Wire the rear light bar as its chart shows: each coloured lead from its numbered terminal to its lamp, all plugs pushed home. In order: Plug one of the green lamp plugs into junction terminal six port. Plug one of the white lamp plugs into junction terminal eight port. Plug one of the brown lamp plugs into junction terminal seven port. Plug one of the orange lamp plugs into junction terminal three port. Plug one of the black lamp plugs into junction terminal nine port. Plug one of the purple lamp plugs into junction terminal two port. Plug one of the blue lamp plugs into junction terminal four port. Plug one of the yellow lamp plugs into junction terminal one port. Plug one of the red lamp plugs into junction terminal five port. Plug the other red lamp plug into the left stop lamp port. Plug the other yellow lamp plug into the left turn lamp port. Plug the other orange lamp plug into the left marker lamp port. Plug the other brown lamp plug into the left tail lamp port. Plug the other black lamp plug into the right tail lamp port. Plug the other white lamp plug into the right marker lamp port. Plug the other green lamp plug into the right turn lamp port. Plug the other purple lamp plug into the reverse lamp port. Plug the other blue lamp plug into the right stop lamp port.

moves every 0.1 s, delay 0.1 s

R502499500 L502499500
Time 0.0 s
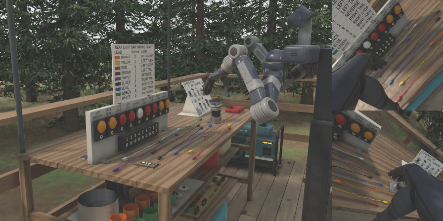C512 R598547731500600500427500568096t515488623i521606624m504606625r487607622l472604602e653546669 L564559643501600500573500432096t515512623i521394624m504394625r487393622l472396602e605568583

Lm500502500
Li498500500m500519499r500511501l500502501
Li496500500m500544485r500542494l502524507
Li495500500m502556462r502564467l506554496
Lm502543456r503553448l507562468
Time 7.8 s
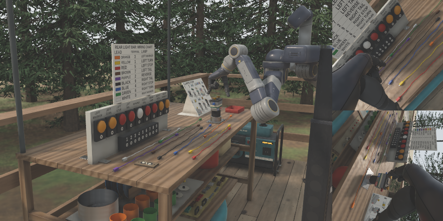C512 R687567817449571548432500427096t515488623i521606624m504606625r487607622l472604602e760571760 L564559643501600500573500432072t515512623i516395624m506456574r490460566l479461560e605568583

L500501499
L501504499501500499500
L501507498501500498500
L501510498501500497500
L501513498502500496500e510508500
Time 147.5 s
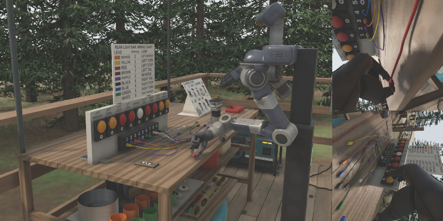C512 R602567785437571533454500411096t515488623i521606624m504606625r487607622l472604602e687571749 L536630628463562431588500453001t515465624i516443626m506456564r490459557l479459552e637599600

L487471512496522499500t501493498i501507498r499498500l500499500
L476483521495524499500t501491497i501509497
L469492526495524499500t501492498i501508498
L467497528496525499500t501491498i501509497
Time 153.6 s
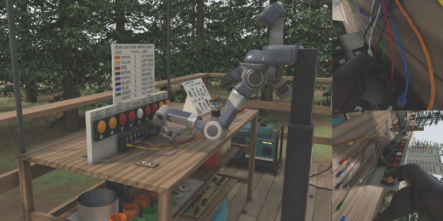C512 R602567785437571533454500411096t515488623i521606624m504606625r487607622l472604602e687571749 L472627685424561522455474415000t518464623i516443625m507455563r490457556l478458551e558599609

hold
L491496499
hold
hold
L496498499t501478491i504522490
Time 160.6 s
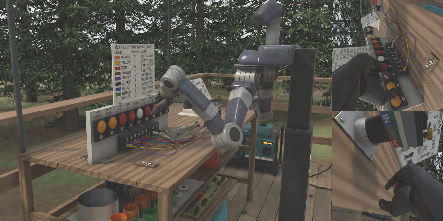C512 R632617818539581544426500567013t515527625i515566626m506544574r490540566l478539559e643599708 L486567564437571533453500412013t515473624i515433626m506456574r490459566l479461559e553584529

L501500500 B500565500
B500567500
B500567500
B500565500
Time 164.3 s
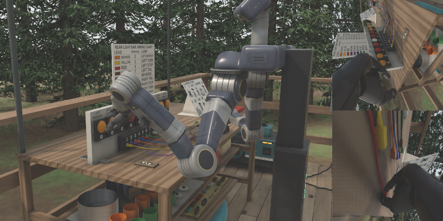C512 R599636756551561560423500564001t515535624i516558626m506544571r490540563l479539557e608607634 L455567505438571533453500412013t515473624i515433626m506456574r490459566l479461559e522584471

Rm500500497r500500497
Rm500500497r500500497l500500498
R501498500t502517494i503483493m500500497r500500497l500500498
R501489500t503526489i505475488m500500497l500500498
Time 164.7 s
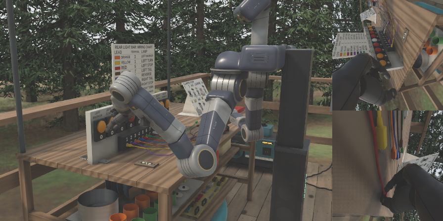C512 R599636756551561560423500564001t515535624i516558625m506544568r490540560l479540555e608607634 L455567505438571533453500412013t515473624i515433626m506456574r490459566l479461559e522584471

R501477499500499500500t503528488i505473487m500500497r500501497l500501498
R498464494500492499500m500500497l500501498
R491458487500484497500t504527488m500500497
R478465474501479496500
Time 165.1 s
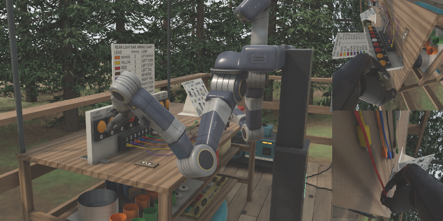C512 R598624754546561565418501558000t514536624i517557625m507544565r491541557l479540552e610606634 L455567506438571533453500412013t515473624i515433626m506456574r490459566l479461559e522584471

R466477462501476496500m500501498r499501499l500501499
R460485457501476496500
R458489456500476496500
R458491455500476497500
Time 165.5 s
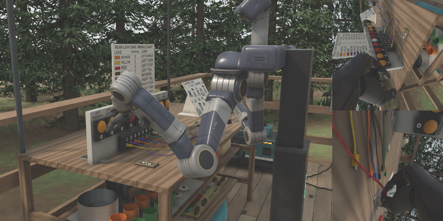C512 R582614739525557578404506527000t514536624i517557625m507545562r490542556l478541551e609609623 L455567505438571533453500412013t515473624i515433626m506456574r490459566l479461559e522584471

R459491455500475497500
R459491456500475496500
R459491457500476496500
R459491457500476496500
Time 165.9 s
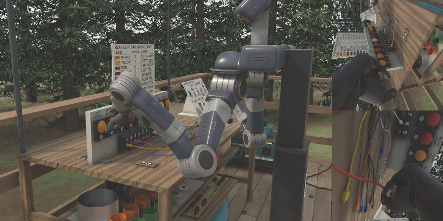C512 R562610720499556583401512491000t514536624i517557625m507545562r490542556l478541551e606610616 L455567505438571533453500412013t515473624i515433626m506456574r490459566l479461559e522584471

R459491457500476496500t506527488r500501499
R458492457500475496500
R458493457500476497500e505499508
R457494458500481497500
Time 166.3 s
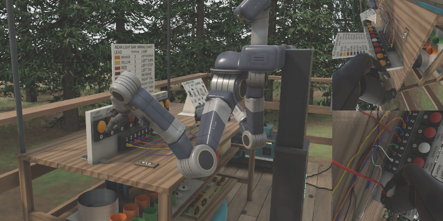C512 R543606701473556578412518457000t515536624i517557625m507545562r490542556l478541551e607610617 L455568505438571533453500412013t515473624i515433626m506456574r490459566l479461559e522584471

R457495459500486498500
R455496459500488499500
R455497460500490499500
R455497460500491499500
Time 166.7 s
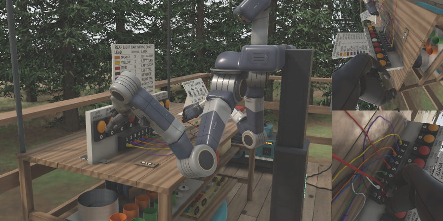C512 R523604683459557571424521439000t515536624i517557625m507545562r490543556l478541551e606609621 L455568505438571533453500412013t515473624i515433626m506456574r490459566l479461559e522584471

R455498460500491499500
R455498461500490499500
R455498461500490499500
R455498460500491499500
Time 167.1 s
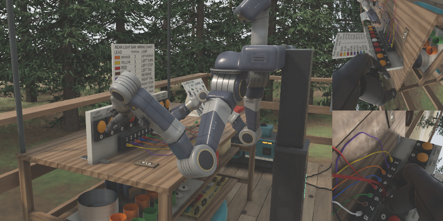C512 R502603665451558565433523429000t515536624i517557625m507545562r490543556l478541551e601607635 L455568505438571533453500412013t515473624i515433626m506456574r490459566l479461559e522584471

R454498460500491499500
R453498462500490499500
R452499465500490499500
R450502474500491500500t506527488r500501500
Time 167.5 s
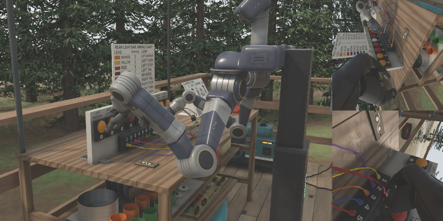C512 R480603648444559558444525421000t515536624i517557625m507545562r490543556l478541551e585599647 L455568505438571533453500412013t515473624i515433626m506456574r490459566l479461559e522584471

R449503484500491500500
R456504496500493500500
R465504506499495500500
R476503510
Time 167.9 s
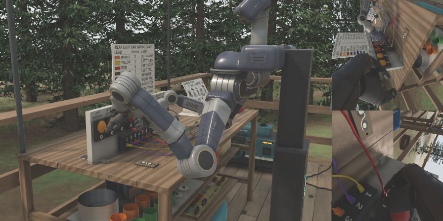C512 R459605642439559552454527415000t516536624i517557625m507545562r490543556l478541551e570590652 L455568505438571533453500412013t515473624i515433626m506456574r490459566l479461559e522584471

R485501509e488488506
R493500506500499501500e494493504
hold
hold
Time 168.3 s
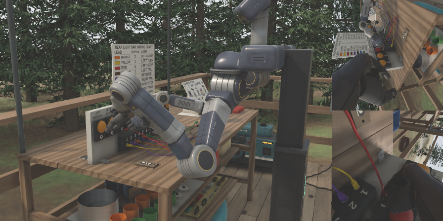C512 R453606644437559550456526414000t516536624i517557625m507545562r490543556l478541551e567587653 L455567505438571533453500412013t515473624i515433626m506456574r490459566l479461559e522584471

hold
hold
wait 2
R502500502
hold
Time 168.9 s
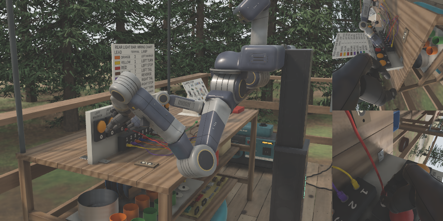C512 R453606645437559550456526414000t516536624i517557625m507545562r490543556l478541551e567587653 L455568505438571533453500412013t515473624i515433626m506456574r490459566l479461559e522584471

R502499501
hold
hold
R498499503
R495499505500501500500
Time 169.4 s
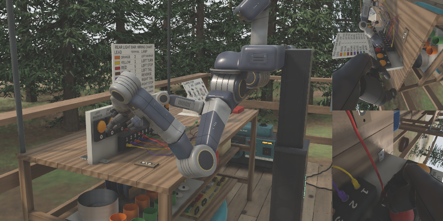C512 R452606645437559550456526414000t516536624i517557625m507545562r490543556l478541551e567587654 L455568505438571533453500412013t515473624i515433626m506456574r490459566l479461559e522584471

R494499506
R495499505
R497499503
hold
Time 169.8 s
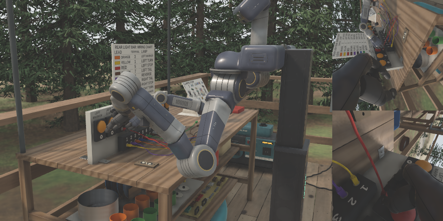C512 R450606647438560551455526415000t517536624i517558625m507545562r490543556l478541551e565585654 L455568505438571533453500412013t515473624i515433626m506456574r490459566l479461559e522584471

hold
hold
Rt504528487i505472486
R500500502t504529486i505471485
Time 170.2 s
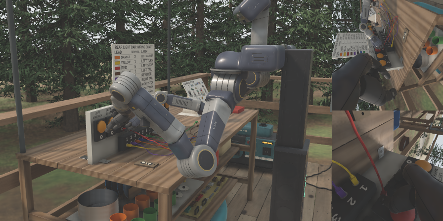C512 R450606647438559551455526415000t517536624i517558625m507545562r490543556l478541551e565585654 L455568505438571533453500412013t515473624i515433626m506456574r490459566l479461559e522584471

R499500503
R498499504
R498499505
R497499506
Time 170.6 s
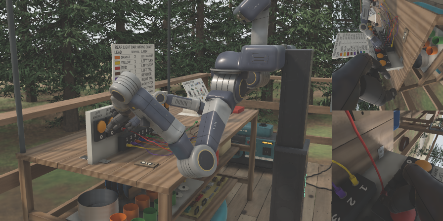C512 R449606647438560550456526414000t519537624i516558625m507545562r490543556l478541551e564585654 L455567505438571533453500412013t515473624i515433626m506456574r490459566l479461559e522584471

Rt501528487
hold
hold
R499499507
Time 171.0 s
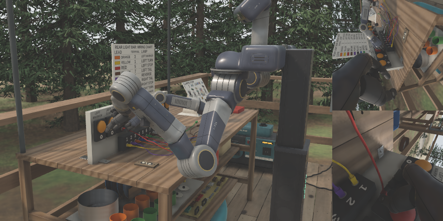C512 R449606647438560550456526414000t519537624i516558625m507545562r490543556l478541551e564584654 L455567505438571533453500412013t515473624i515433626m506456574r490459566l479461559e522584471

R498499508
R497499508
R496498508
R496498509
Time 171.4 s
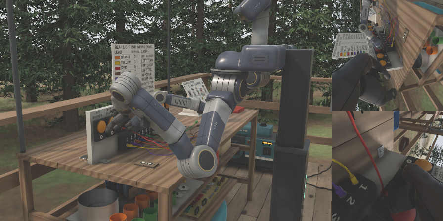C512 R449605647438560550456526414000t519537624i516558625m507545562r490543556l478541551e563584654 L455567505438571533453500412013t515473624i515433626m506456574r490459566l479461559e522584471

R495499510t500528487i506470485
R494499511
R494499511
hold
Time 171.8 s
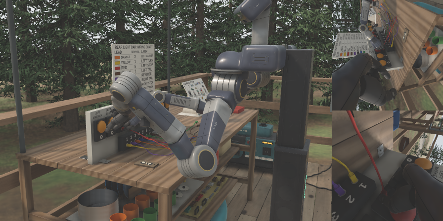C512 R448605648438560550456526414000t518537624i516558625m507545562r490543556l478541551e563583654 L455567505438571533453500412013t515473624i515433626m506456574r490459566l479461559e522584471

hold
hold
R499499504t500523490i504475489
R502499501t500509497i501490497
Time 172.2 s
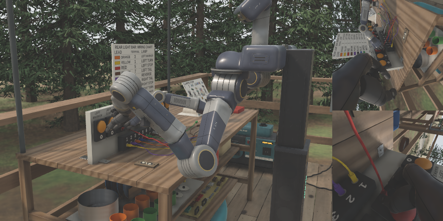C512 R448605648438560550456526414000t518536624i517558626m507545562r490543556l478541551e563584654 L455567505438571533453500412013t515473624i515433626m506456574r490459566l479461559e522584471

R502499501t500499500i500501500
R502499501t500498500i499502500
R502499501t501498500i500503500
Rt500497500i499503500
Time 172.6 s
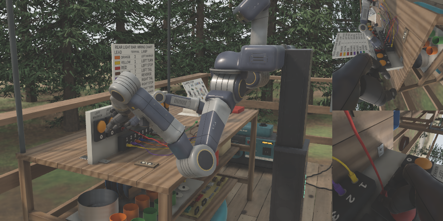C512 R448605648438559551455526415004t518534624i516561626m507545562r490543556l478541551e563584654 L455568505438571533453500412013t515473624i515433626m506456574r490459566l479461559e522584471

Rt498494500i499506499m500500502r500499502l501498502
Rm500499507r500498506l501498505
Rt498496500m500499505r500498504l500499504
Rt498498500i500501500m500499507r500499507l500499503
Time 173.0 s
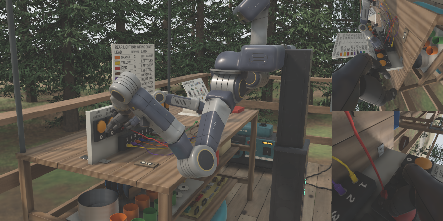C512 R448605648438559551455526415012t516528624i515567625m507544568r490541560l478540555e564584654 L455568505438571533453500412013t515473624i515433626m506456574r490459566l479461559e522584471

R502499499m500500505r500499505l500500502
Rm500500505r500499505
Rm500500503r500500502l500500502
Rr500500501
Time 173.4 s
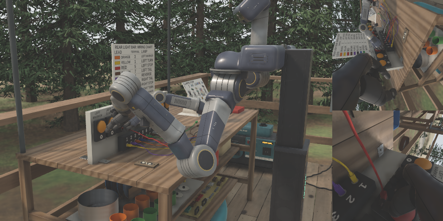C512 R448605648438559551455526415012t515528624i515567625m506543573r490540566l478539558e564584654 L455568505438571533453500412013t515473624i515433626m506456574r490459566l479461559e522584471

Rm499500501l500500502
hold
R502499500
R504497499500499500500m500500501l501500501
R508494497
R513489495
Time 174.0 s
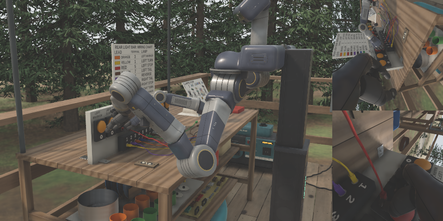C512 R450604647437559550456526414012t515528624i515567625m506543574r490540566l479539559e564585654 L455568505438571533453500412013t515473624i515433626m506456574r490459566l479461559e522584471

R519486492499503501500
R526485489498508501500
R536488494497513502500
R547492508496517502500
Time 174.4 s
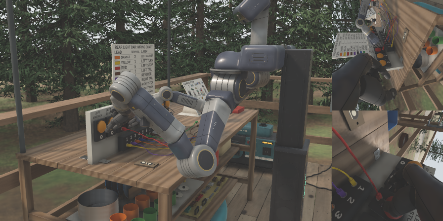C512 R461598644442560555446523419012t515528624i515567625m506543574r490540566l479539559e571590653 L455568505438571533453500412013t515473624i515433626m506456574r490459566l479461559e522584471

R553495521496519502500
R553498531496521502500
R551501535496521502500
R550502536496521502500
